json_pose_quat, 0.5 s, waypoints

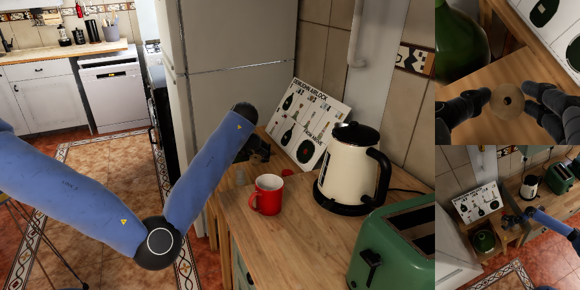R 912 -421 77, 57 15 -81, 43 -89 14, 42, tips 0 -34 177, 15 28 178, -15 33 179. Base. Camera 143 -1080 716, 57 65 -50, 73 -68 -6
{"arm": {"position": [0.912, -0.421, 0.077], "rotation": [0.003, -0.923, -0.232, -0.307], "gripper": 0.042, "thumb": [0.000, -0.034, 0.177], "index": [0.015, 0.028, 0.178], "middle": [-0.015, 0.033, 0.179]}, "base": [0.000, 0.000, 0.000]}

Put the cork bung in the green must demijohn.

{"arm": {"position": [0.934, -0.311, 0.128], "rotation": [0.029, -0.902, -0.309, -0.302], "gripper": 0.028, "thumb": [0.000, -0.031, 0.177], "index": [0.015, 0.029, 0.178], "middle": [-0.015, 0.028, 0.178]}}
